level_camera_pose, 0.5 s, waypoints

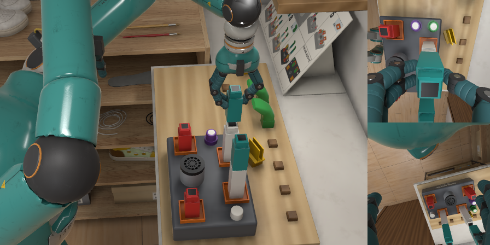R -181 629 699, 0 100 0, 14 0 99, 126, tips 0 -75 146, 12 74 147, -12 74 147. L 110 762 834, 1 100 1, 100 -1 7, 26, tips 0 23 145, 12 -21 147, -12 -21 146. Base. Camera 1030, 0 71 71, 100 0 0
R455657425500600500514500599126t500500500i500500500m500500500 L527690458501600501600499507026t500500500i500500500m500500500 B500500500

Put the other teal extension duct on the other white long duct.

L527692457500600502600500507012t500480492i500516494m500516494
